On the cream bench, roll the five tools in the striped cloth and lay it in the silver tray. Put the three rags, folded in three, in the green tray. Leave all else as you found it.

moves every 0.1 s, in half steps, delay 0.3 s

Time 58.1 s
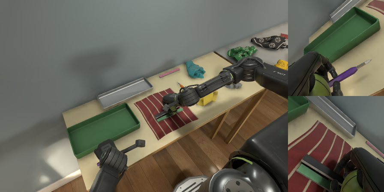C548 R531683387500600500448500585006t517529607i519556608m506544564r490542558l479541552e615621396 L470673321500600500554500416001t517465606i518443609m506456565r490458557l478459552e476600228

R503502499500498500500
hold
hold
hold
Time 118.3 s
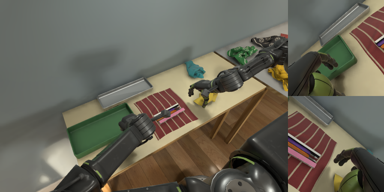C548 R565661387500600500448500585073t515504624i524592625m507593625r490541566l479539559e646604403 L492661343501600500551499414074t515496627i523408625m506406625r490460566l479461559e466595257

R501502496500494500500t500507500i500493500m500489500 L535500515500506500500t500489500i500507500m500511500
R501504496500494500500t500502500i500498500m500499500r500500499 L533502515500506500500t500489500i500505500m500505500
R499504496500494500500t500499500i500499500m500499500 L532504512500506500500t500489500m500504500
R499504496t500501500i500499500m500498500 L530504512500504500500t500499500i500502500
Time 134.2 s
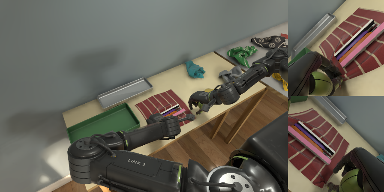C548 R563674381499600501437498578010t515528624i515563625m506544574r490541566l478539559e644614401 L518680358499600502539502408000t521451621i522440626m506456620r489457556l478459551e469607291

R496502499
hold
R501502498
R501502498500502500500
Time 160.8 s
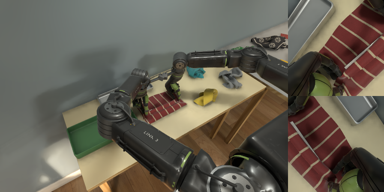C548 R544678407539583461441555559009t515530624i516564625m507543574r490540566l479539559e614611398 L502677382518583447527444422019t515470624i524436625m506436625r490460566l479461559e482602317

R498478508510500509500 L496480505511500504500
R500480508510500509500 L496480505511500504500
R498482506510500509500e509486505 L496480505513500504500e492484493
R500482506508500509500 L496482505513500504500
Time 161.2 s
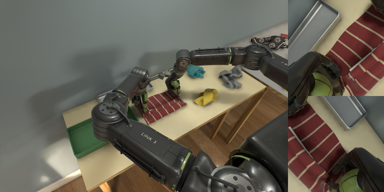C548 R543674410532589467437546563009t515530624i516564625m507543574r490540566l479539559e618609400 L500673385515589456529454416019t515470624i524436625m506437625r490460566l479461559e480599314

R500482506508500509500 L497482503511500504500
R501484504510500509500 L497484503511500506500
R501484504510500509500 L499484504513500504500
R501486504510500509500 L499486502511500504500
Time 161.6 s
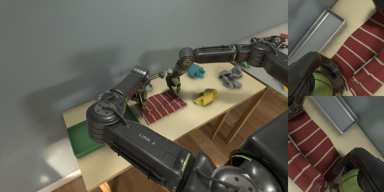C548 R542670412527592473435538565009t515530624i516564625m507543574r490540566l479539559e621606401 L499670386513592464530462413019t515470624i524436625m506437625r490460566l479461559e478596311

R499490502508500507500 L500488500510500503500
R499492502505500504500 L501492498508500502500
L501496498
hold
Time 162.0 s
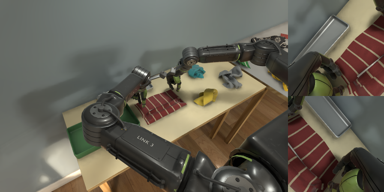C548 R541667413520596480432528568009t515530624i516564625m507543574r490540566l479539559e625605402 L499666388509596473531471409019t515470624i524436625m506437625r490460566l479461559e476594309

hold
R503498499
hold
Lt500504501i500494502m500503497
Lt499517502i498480503m499515485
Lt500531501i496468501m499518469
Lt500535498i493467497m500515459
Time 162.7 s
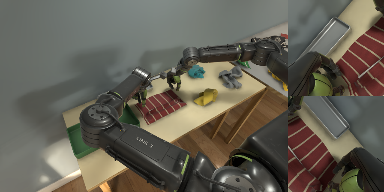C548 R541667414519596482432526568009t515530624i516564625m507543574r490540566l479539559e626605402 L498666388509596475531474409019t515470624i524436625m506437625r490460566l479461559e476594307

Lt500526496i494478495m501505466
Lt500514497m501500482
Li498496498m500500493
Lm500500498
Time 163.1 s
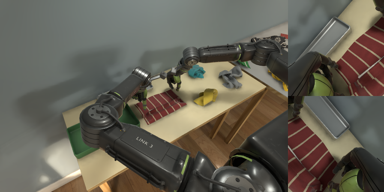C548 R541667414519596481432526568009t515530624i516564625m507543574r490540566l479539559e626605402 L498666388509596475531474409053t515498626i520405627m505456593r490460566l479461559e476594307

hold
Rt500497500i499503500 Lt500497501i499502500
R500498500503498503500 Lt501488501i500511500
R499498502505492506500 L501496498t500489501
R501498504504486508500 Lt500487500
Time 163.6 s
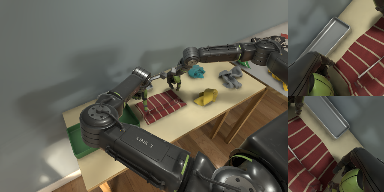C548 R541667414519596481432526568009t515530624i516564625m507543574r490540566l479539559e626605402 L498666388509596475531474409070t515512623i515399625m506456575r490460566l479461559e476594307

R500498506505482510500 Lt500489500i500508499
R500498508508478513500 L501496498t500487500i500512500
R499498510508474513500 L501494498t500487500i500513500
R498500512508470513500 Lt500489500i500512500
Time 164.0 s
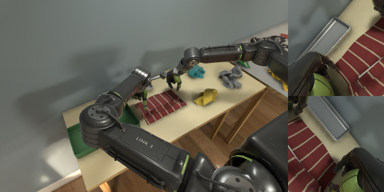C548 R541667414516597485427522565013t515527624i515566625m507544574r490540566l479539559e628605402 L498666388509596475531474409052t515500624i515410625m506456574r490460566l479461559e475594307

R496500511508468515500 Lt500490500i500512500
R496502511507470513500 L501496498t500491500i500505500
R496502511505470510500e506506500 Lt500491500i500505500
R496502511503468509500e504506499 L501494498t500500499i500504499
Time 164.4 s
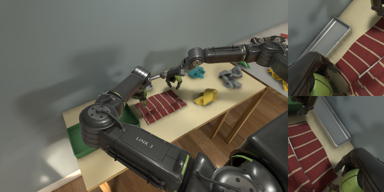C548 R540667417509599494414511550013t515527624i515566625m507544574r490540566l479539559e633607402 L498665388509596475531474409029t515485624i515424625m506456574r490460566l479461559e475594307

R496502511502468507500e501510498 Lt500499500i500502500
R496504511502468507500e492516498 L501496498t500497499i500503499
R494506511503468505500e489514496 L501496498t501489498i501508498m500500497r500499498l500500499
R494514511501466503500 Lt500500501i499500500m500500499r501500500l500500501
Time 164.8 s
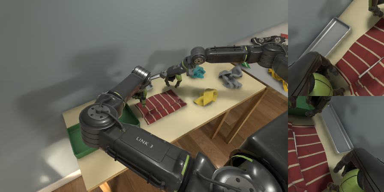C548 R539668420503600499405503531013t515527624i515566625m507544574r490540566l479539559e635609402 L498665388509596475531474409017t515475624i515431625m506456574r490460566l479461559e475594307

R494524511499466502500 L501496498t500496499i500504499m500500499r500500499l500500499
R496530507499470502500 Lt499502501i499497501m500500502r500500501l500500501
R496530505502474501500 L501496498t501493499i501505499m500500499r500500499l500500499
R498526506502480501500 Lt500501501i500498501m500500501r500500501l500500501
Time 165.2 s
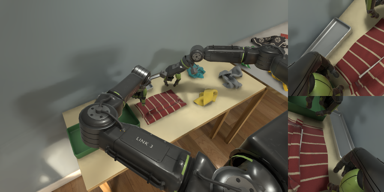C548 R537670423500600501400500507013t515527624i515566625m507544574r490540566l479539559e633612402 L498664388508596475531474409008t516470623i516437624m506456573r490460565l479461559e475593307

R499520504500486500500 L501496496t500503501i500497501m500500501
R499510502 Li499496501
hold
hold
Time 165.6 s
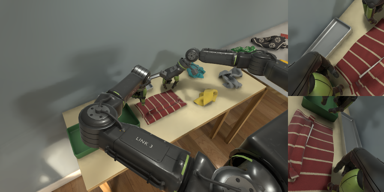C548 R536677425499600500401499484013t515527624i515566625m507544574r490540566l479539559e627618400 L498664388508596475531474409006t516468624i516438624m506456573r490460565l478461559e475593307

hold
L503498499
L509498499501496496500
L517498499502492488500
L525498500502488480500e499504497
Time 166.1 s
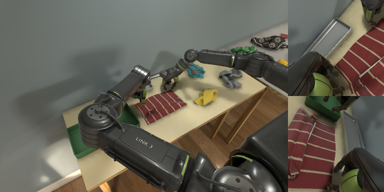C548 R536679426500600500402500482013t515527624i515566625m507544574r490540566l479539559e625619399 L498664388508596475531474409012t515473625i515434625m506457574r490460566l478461560e475593307

L534498500502482473500e499504497
L542494501504478468500e496506492
L550490501502474461500e496510492
L554484502500468454500e496512492
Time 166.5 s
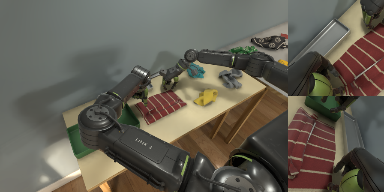C548 R536679426500600500402500482013t515527624i515566625m507544574r490540566l479539559e625619399 L501664388518596477534472410013t515473625i515434625m506457574r490460566l478461560e475594306

L558478503500462448500e493514489
L559470506498456441500e492512487
L558460510493452435500e493514487
L554452515491448430500e493514487
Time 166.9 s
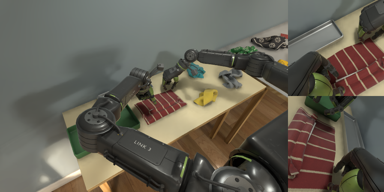C548 R536679426500600500402500482013t515527624i515566625m507544574r490540566l479539559e625619399 L513662389549586485542461418013t515473625i515434625m506457574r490460566l478461560e474595304

L545442518486444424500e493516483
L533436521480440418500e493520483
L519430525475438412500e492522479
L503432524471436407500e492520479
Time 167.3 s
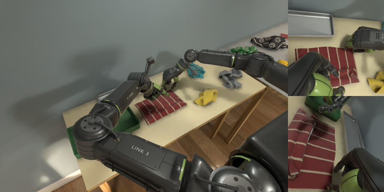C548 R536679426500600500402500482013t515527624i515566625m507544574r490540566l479539559e625619399 L527653392585552507544437436013t515473625i515434625m506457574r490460566l478461560e472598301

L488430526467436404500
L473438525464440403500
L461444525460442401500
L449458522457444398500e495514482
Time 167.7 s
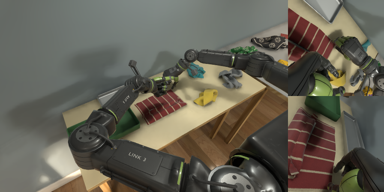C548 R536679426500600500402500482013t515527624i515566625m507544574r490540566l479539559e625619399 L531636399589496546514407466013t515473625i515434625m506457574r490460566l478461560e470601296

L440472517456444394500e495514477
L434488509454446393500
L432502502452448393500
L435516494451450390500
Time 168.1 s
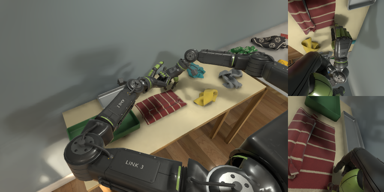C548 R536679426500600500402500482013t515527624i515566625m507544574r490540566l479539559e625619399 L521623407541465584452413487013t515473625i515434625m506457574r490460566l478461560e469604291

L441528488453452391500
L456528488457458403500
L471516493464466422500
L482502503472474441500e501488511
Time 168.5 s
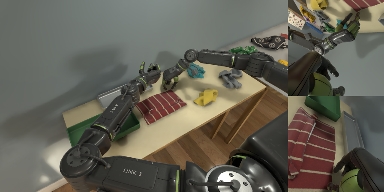C548 R536679426500600500402500482013t515527624i515566625m507544574r490540566l479539559e625619399 L503624408481492598407471480013t515473625i515434625m506457574r490460566l478461560e468607285

L489492507478482455500e502486515
L495488509481486460500e502480520
L500486508480486462500e502476520
L503486505480488464500e503480518
